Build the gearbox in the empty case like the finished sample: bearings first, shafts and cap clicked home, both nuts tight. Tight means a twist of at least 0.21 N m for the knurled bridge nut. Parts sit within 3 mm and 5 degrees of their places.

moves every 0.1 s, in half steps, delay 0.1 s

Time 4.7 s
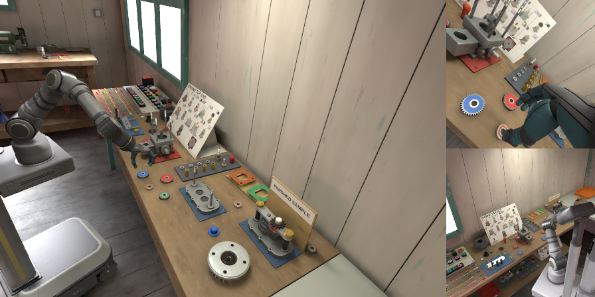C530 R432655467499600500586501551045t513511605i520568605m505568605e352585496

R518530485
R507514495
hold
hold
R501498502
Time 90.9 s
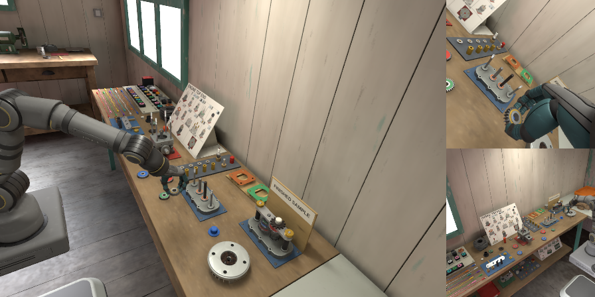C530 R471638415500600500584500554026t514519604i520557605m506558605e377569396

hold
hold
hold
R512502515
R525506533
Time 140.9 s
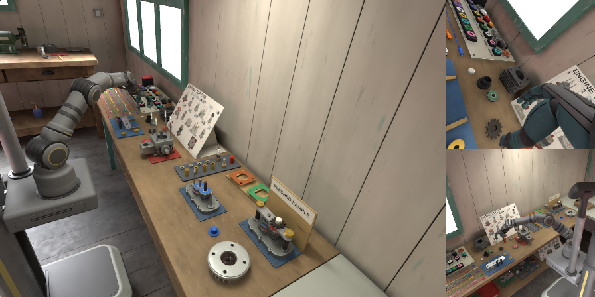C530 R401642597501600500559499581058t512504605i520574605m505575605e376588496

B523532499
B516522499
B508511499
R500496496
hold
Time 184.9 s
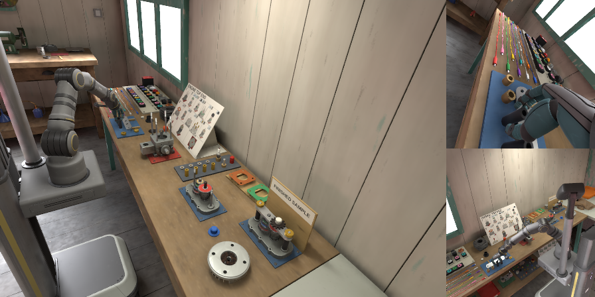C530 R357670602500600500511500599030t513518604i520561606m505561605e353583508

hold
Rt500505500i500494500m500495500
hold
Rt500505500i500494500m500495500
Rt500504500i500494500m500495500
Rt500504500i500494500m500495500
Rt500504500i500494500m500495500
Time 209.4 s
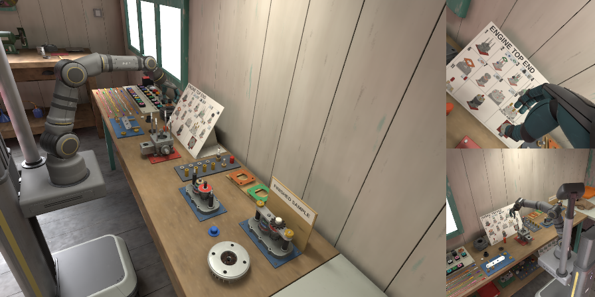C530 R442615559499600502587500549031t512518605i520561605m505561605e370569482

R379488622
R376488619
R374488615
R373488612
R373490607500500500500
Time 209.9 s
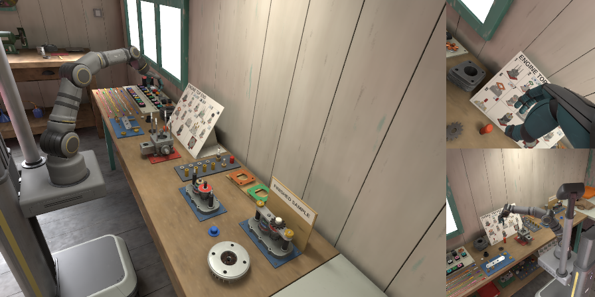C530 R413612588499600501588500548031t512518605i520561605m505561605e365576499

R378492601500502500500
R396506582
R421520557
R440530539
R451532533
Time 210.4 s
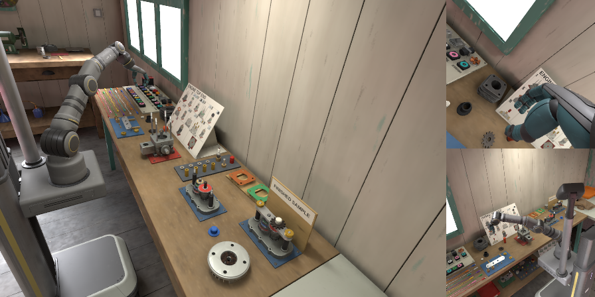C530 R393614604500600500588500547031t512518605i520561605m505561605e362590514

R452536533e493586550
R460544524500500500500e484538525
R465552515
R468554506
R472556504
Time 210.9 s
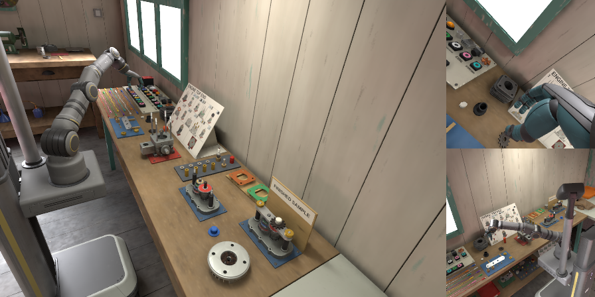C530 R383623610500600500588500547031t512518605i520561605m505561605e358600520

R472560504500500500500
R464588501
R456620495500502500500
R453642488
R458642484
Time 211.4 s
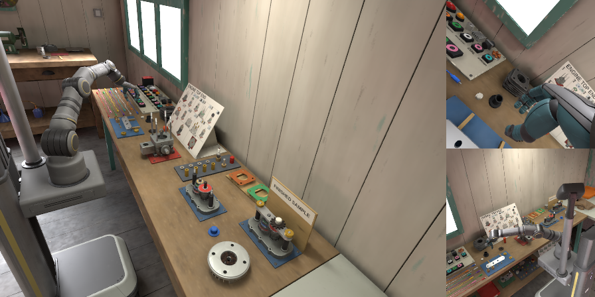C530 R375642611500600500589500546031t512518605i520561605m505561605e352595517

R470618483
R480588486
R490552491
hold
hold
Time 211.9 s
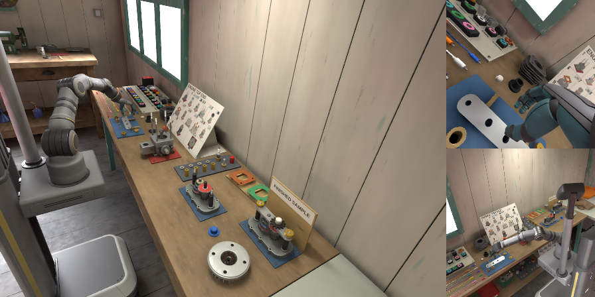C530 R370663608500600500589500546031t512518605i520561605m505561605e346596517

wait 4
R503498497
hold
hold
hold
R497516497500498500500
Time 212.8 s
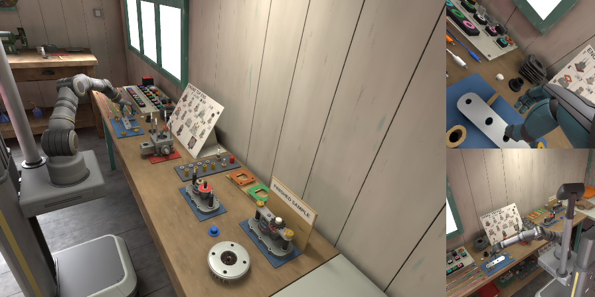C530 R370663608500600500589500546031t512518605i520561605m505561605e346596517

R492534495498496501500
R491550493
R493548494
R491534493500498500500
R488518490
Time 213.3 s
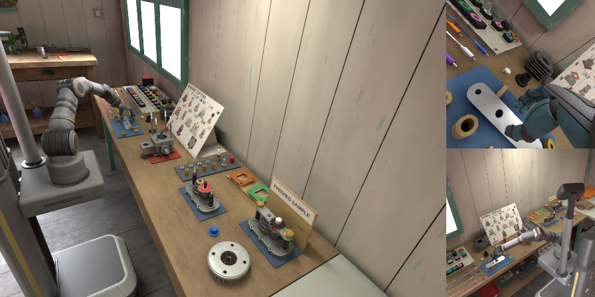C530 R368672607500600499588501548031t512518605i520561605m505561605e345598518

R482506487
R482498487
R483478489
R488458492
R493458494
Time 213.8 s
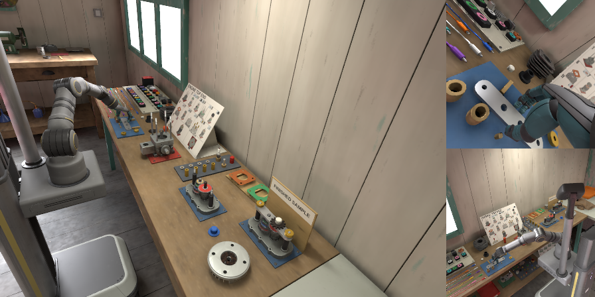C530 R364670605500600499588500548031t512518605i520561605m506561605e343595516

hold
hold
hold
R512506498t500498500i500502500m500502500
R520516497t500493500i500507500m500507500
R524532495502500499500m500507500
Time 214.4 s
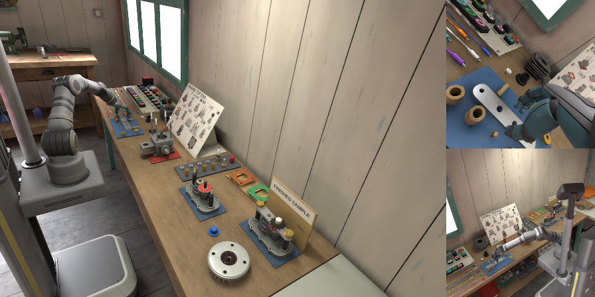C530 R364667604500600499587500548031t512517605i520561605m506561605e343594515

R519542495
R513536495
R507524497
R504514499
R502512499
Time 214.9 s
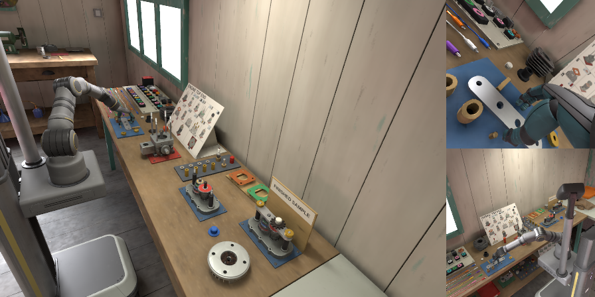C530 R367674603500600500587500548044t512511605i520568605m506568605e343595516

hold
hold
hold
Rt501504500i500497500m500497500
Rt501506500i500495500m500495500
Ri500495500m500495500
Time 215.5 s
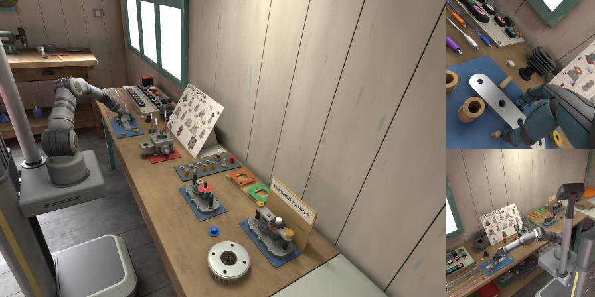C530 R367675603500600500587500548042t512512605i520566605m506567605e343596516

Rt500506500i500495500m500495500
Ri500495500m500495500
Rt500505500i500495500m500495500
Rt500501500i499500500m500495500
Rt500505499i499499500m500499500
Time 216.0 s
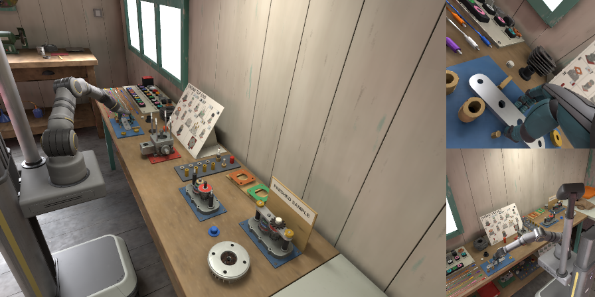C530 R367675604500600500587500548032t513516605i520560605m506560606e343596516

Rt501509498i499497499m500498499
Rt501512497i500495499m500497498
Rt501510498i500496499
R502494499t500511498i500495499m500495498
R502484499
R502470499
R500460500
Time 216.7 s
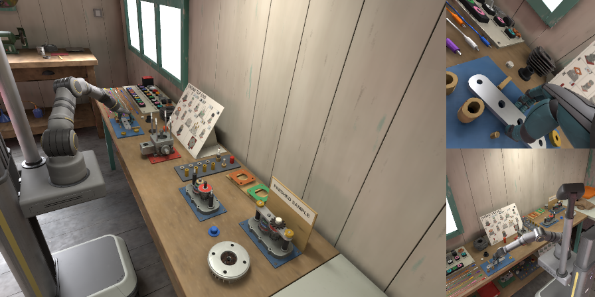C530 R367674603500600500587500548030t513518604i520560605m506560605e344595516

R500456500
R502460499
R503474497
hold
hold
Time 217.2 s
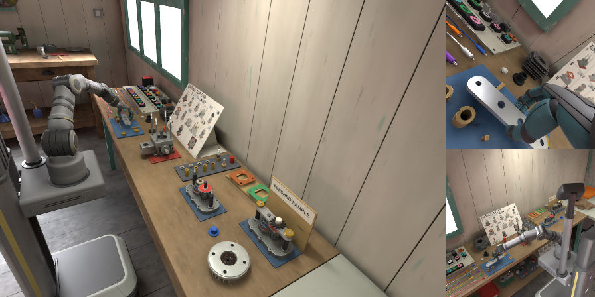C530 R367667603500600500587500548030t512518604i520560605m506560605e344593514

hold
R510478505
R522456513501500502500
R543422518
R563400519t502510498m499495499
R588386508
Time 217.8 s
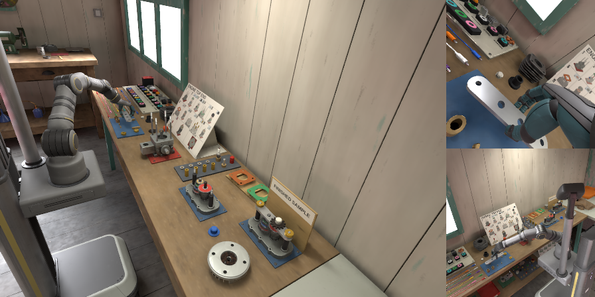C530 R370661605500600500587500548030t512518604i520560605m506560605e346592514

R610386491503500501500
R629406469
R642430451
R650456440
R654472432
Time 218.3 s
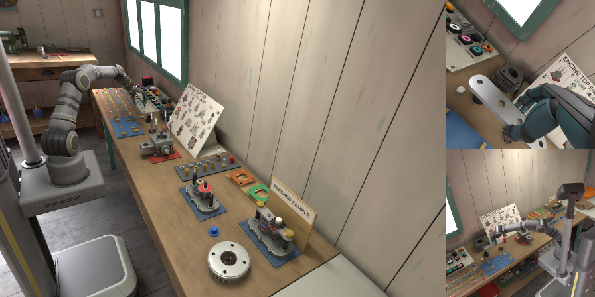C530 R396639601499600501587500549030t514518604i520560605m505560605e360583508

R654480425
R652482420502500499500
R647482413
R643482408503500501500
R639484403t500510498i499494499
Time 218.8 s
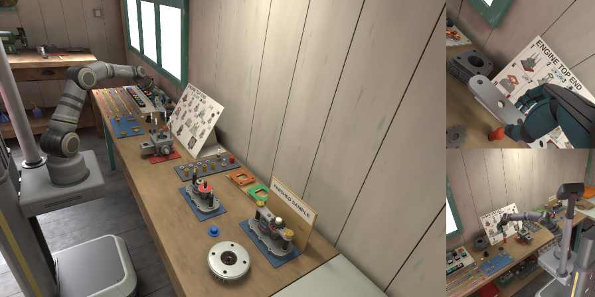C530 R425635586499600502587500549030t514518604i520560605m505560605e368578501

R637484398
R632482391
R626482385
R619482379502498499500
R612482373
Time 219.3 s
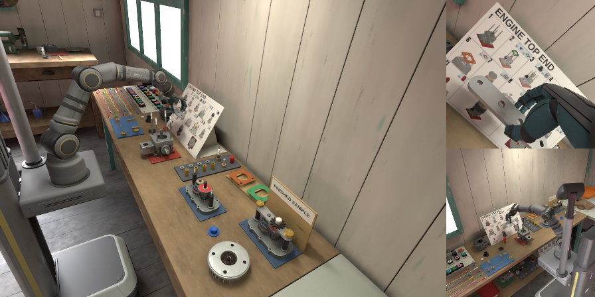C530 R454632564498600503587500549030t513518604i520560605m505560605e379576492

R605482365
R598482361501500502500
R589482356
R583482351
R576482348502500499500
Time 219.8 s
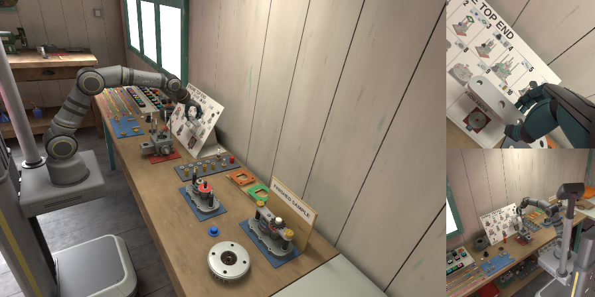C530 R476628535498600504587500549030t513518604i520560605m505560605e387575481

R568484344
R563484342503500501500t499510498
R556484340
R553484339
R546486338
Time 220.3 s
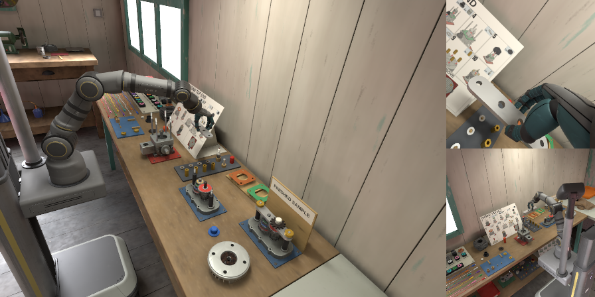C530 R491625498497600505587500549030t512518604i520560605m505560605e394576468

R542494337
R538508339500498500500
R528538346
R515568358501500502500
R497594384
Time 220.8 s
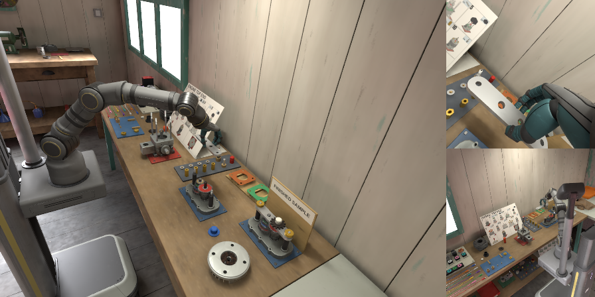C530 R498625467497600506586500550030t512518604i520560605m505560605e401581458

R482604411
R477596444500500500500
R482574468
R491544486t502510498m500495499
hold
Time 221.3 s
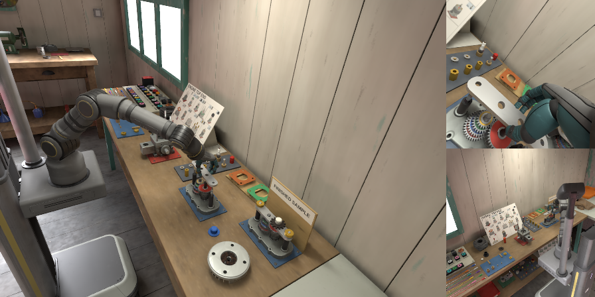C530 R495646448496600506587500550030t512518604i520560605m505560605e402584449

hold
hold
hold
hold
hold
R499498503
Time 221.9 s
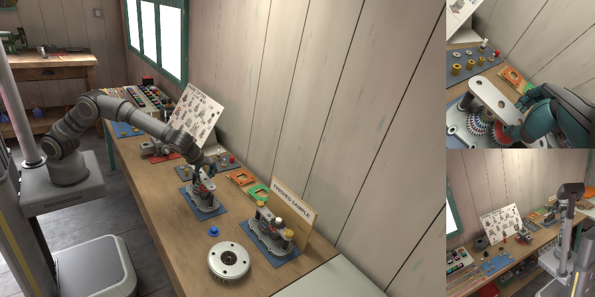C530 R495648448496600506587500550030t513517604i520560605m505560605e402584449

hold
hold
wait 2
R500502500502498499500
R503506501501496497500
R503510501499496496500
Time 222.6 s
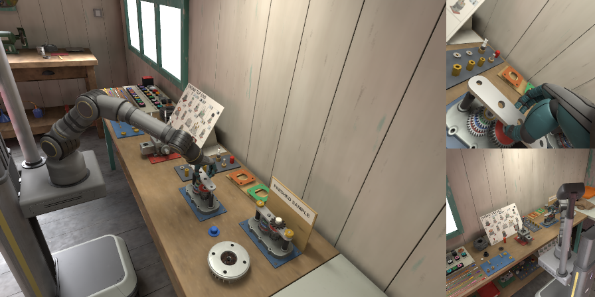C530 R495648448497600506586500550030t513517604i520560605m505560605e402584449

R501512502499496496500
R500512500
R500512500
R500508500
hold
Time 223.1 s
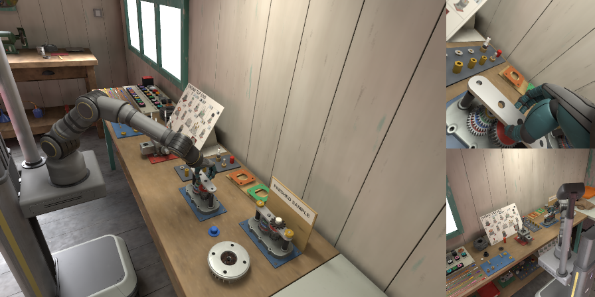C530 R495651448498600506585498552030t513517604i520560605m505560605e402584449

hold
hold
R501510502
R501522502
R501528502
R500526500
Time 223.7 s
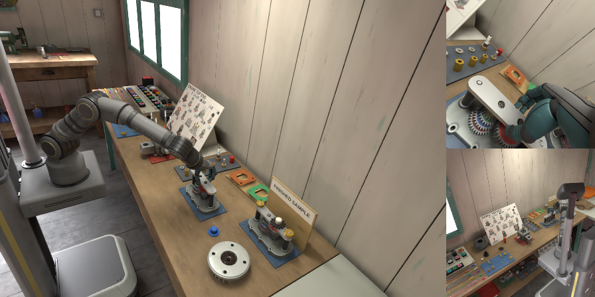C530 R495653449498600506585498552030t513517604i520560605m505560605e402585448

hold
hold
hold
hold
Rt500505499i500497499m500497499
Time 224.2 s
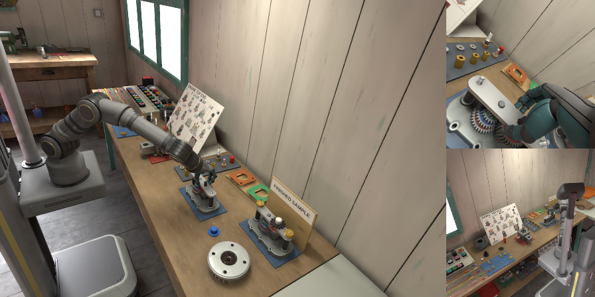C530 R495656449498600506585498552030t513517604i520560605m505560605e403585448

Rt500501500i500499500m500499500
R500494500t500499500i500501500m500501500
R500488500t500499500i500502500m500502500
R500480500t500498500i500503500m500503500
R501472502t500497500i500504500m500504500
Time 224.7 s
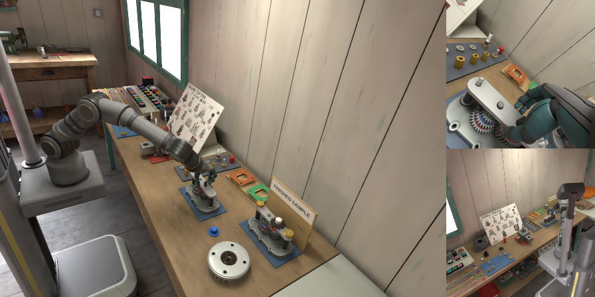C530 R495654448498600506585498552034t513515604i520562605m505562605e403585448

R501464502t500495500i500506500m500506500
R501454504
R505440513500502500500t500498500
R506426528
R501418553498504501500
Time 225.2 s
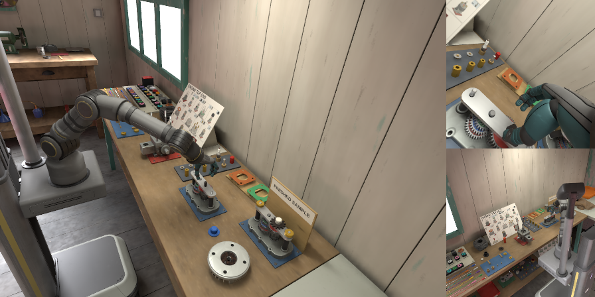C530 R496645450498600506585498552044t512511605i520567605m505567605e402583449

R489420579
R475428605498504501500
R462438627500506500500
R451452642500506500500
R443462651500506500500
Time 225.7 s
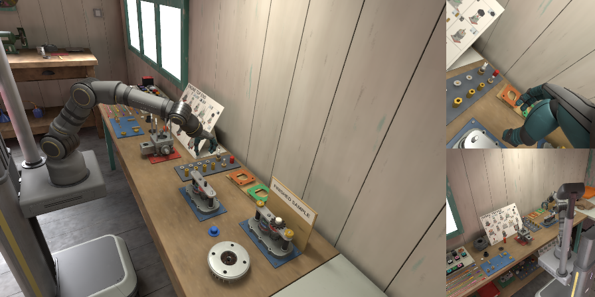C530 R492630470498600505587499549044t512511605i520567605m505568605e395577457

R440468655500506500500
R439470655
R433472653498504501500
R430472650498504501500
R425470648498506501500
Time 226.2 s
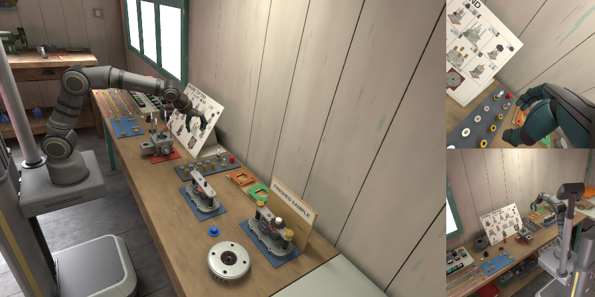C530 R478623506499600504589499545044t512511605i520567605m505568605e381569469

R422470646500506500500
R417470644500506500500
R414470641500506500500
R408470637500506500500
R402470633500506500500
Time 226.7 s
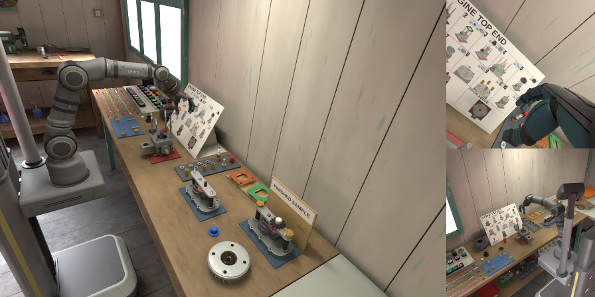C530 R462617534499600503591500542044t512511605i520567605m505568605e376568474

R396470628500506500500
R393470625500506500500
R389470620500506500500
R386470617500506500500
R380470613500506500500
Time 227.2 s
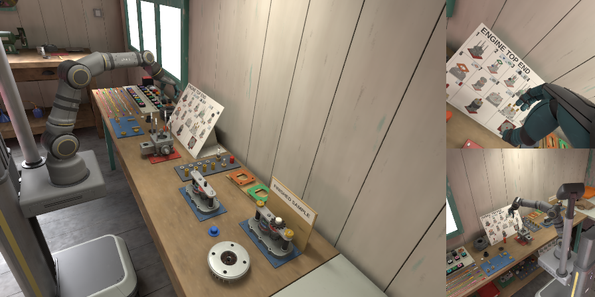C530 R440611562500600502593499538044t512511605i520567605m505568605e373569482

R377474610498506501500
R376494602498506501500
R377522593498506501500
R386566572500504500500
R399604550500504500500
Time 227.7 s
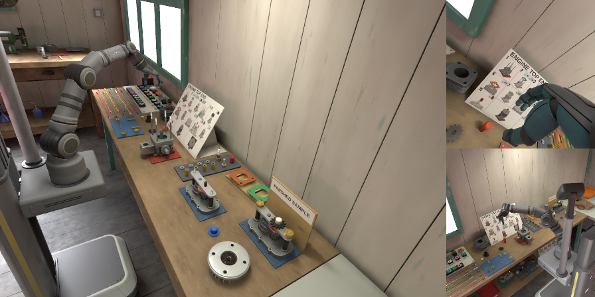C530 R411611586500600501594500533044t512511605i520567605m505568605e368577499

R417632524500504500500
R429646505500506500500
R439654491500506500500
R444654481498506501500
R452648475
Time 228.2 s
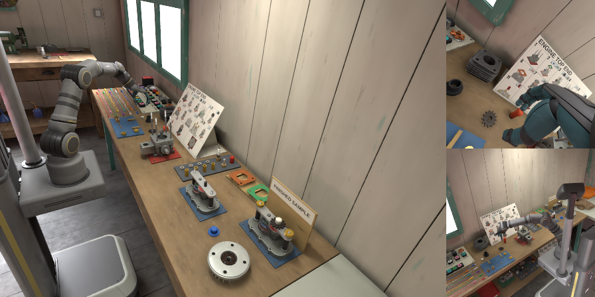C530 R396638589500600501595499530044t512511605i520567605m505568605e363577501

R459636475
R471608479501502502500
R479580484
R490544491
R496520495500500500500
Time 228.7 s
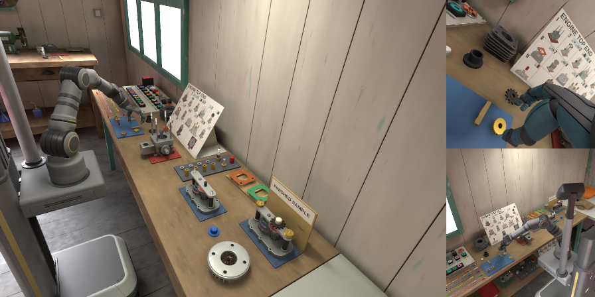C530 R388664585500600500596500528044t512511605i520567605m505568605e360580505

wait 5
R504498499
hold
hold
hold
R499518498t500501500
R497538499t501507500i500497500m500497500
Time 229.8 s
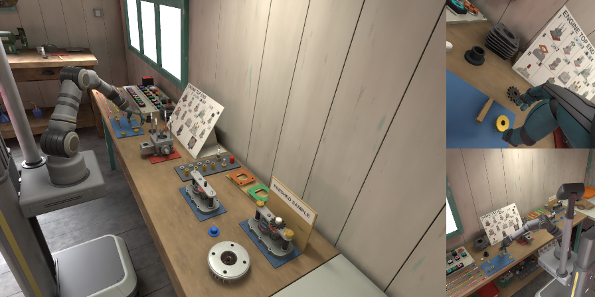C530 R388665584500600500596500528044t512511605i520567605m505568605e360581505

R497552499t500502500i500498500m500498500
R499548498t501508499i500496500m500496499
R501532497t500498500i501500500m500500499
Ri500501500m500501500
hold
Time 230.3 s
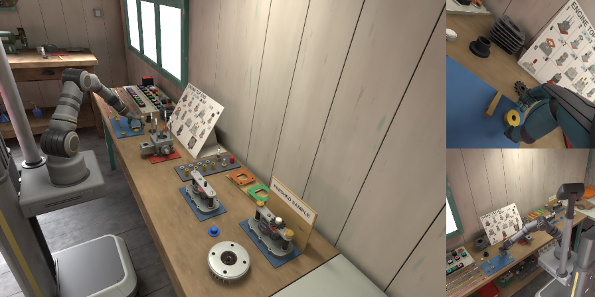C530 R388673584500600500596500528035t513517604i520564605m505564605e359584508

hold
hold
Rt500505500i500495500m500495500
hold
Rt500505500i500495500m500495500
Rt500505500i500495500m500495500
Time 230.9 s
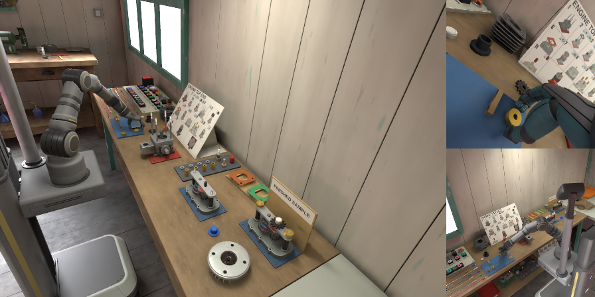C530 R388674584500600500596500528032t513517605i520562605m505562605e359584509

Rt500504500i500495500m500495500
Rt500504500i500495500m500495500
Rt500505500i500495500m500495500
Rt500500499i500499500m500495500
Rt500504499i500498499m500499499
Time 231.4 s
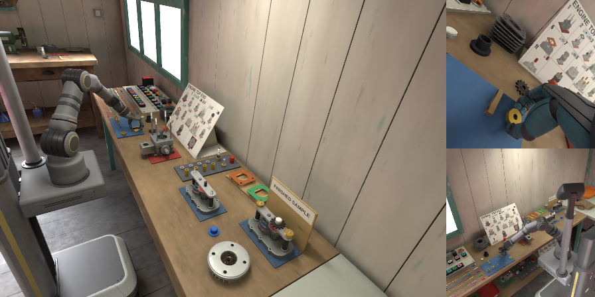C530 R388674584500600500596500528023t513521605i520556606m505556606e359584509

Rt501510498i499496499m500498499
Rt501514497i499495499m500497498
Rt501510498i499496499
R500492500t500510498i499494499m500495499
R500478500
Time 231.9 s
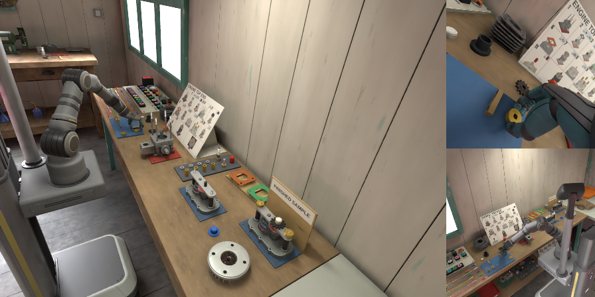C530 R388674584500600500596500528021t513522604i520556606m505556605e359584509

R508452505500498500500
R522420513500492500500
R538386522500486500500
R548360527500480500500
R557344526500478500500t501512497i500494498m499495498
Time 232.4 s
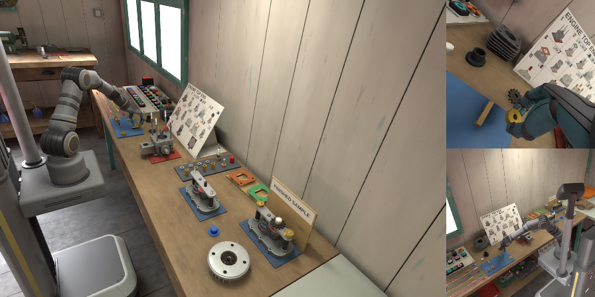C530 R390663586500600500595500531021t513522605i520556606m506555606e361581505

R562338522500478500500t501514496i499493498m499494497
R570340510500478500500
R578344497500478500500
R589358475500476500500
R605380450500476500500
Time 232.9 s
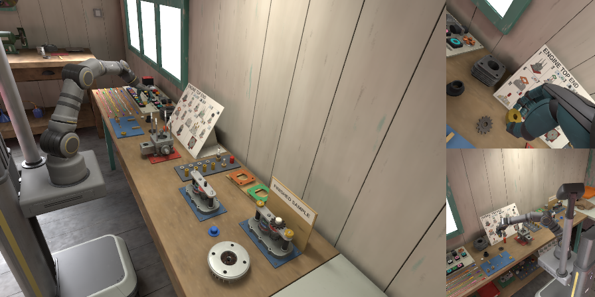C530 R406626590500600500588500548020t513522604i520556606m505555605e368576497

R619416425500476500500
R629458405500478500500
R633490393500478500500
R630506385500478500500
R627510378500478500500
